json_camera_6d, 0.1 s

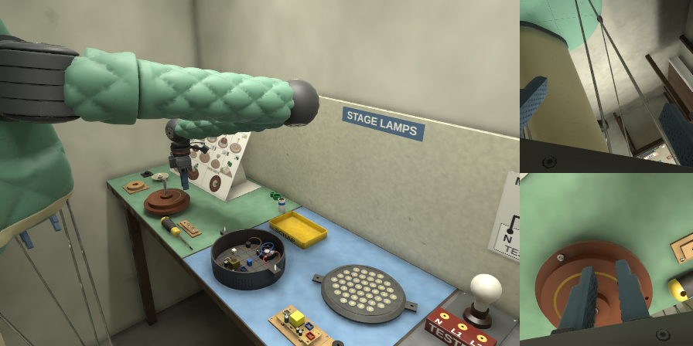R -272 43 1345, 2 91 41, 35 38 -86, 20. L -730 214 1249, 50 86 -13, 85 -52 -13, 110. Base. Camera 679, -2 -91 -41
{"right": {"position": [-0.272, 0.043, 1.345], "rotation": [0.935, -0.164, 0.315, 0.354, 0.378, -0.855], "gripper": 0.020}, "left": {"position": [-0.730, 0.214, 1.249], "rotation": [0.176, 0.046, 0.983, 0.847, -0.516, -0.128], "gripper": 0.110}, "base": [0.000, 0.000, 0.000]}

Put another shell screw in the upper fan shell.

{"right": {"position": [-0.263, 0.061, 1.300], "rotation": [0.989, -0.079, 0.122, 0.144, 0.404, -0.903], "gripper": 0.020}, "left": {"position": [-0.730, 0.214, 1.248], "rotation": [0.176, 0.045, 0.983, 0.847, -0.515, -0.128], "gripper": 0.110}, "base": [0.000, 0.000, 0.000]}
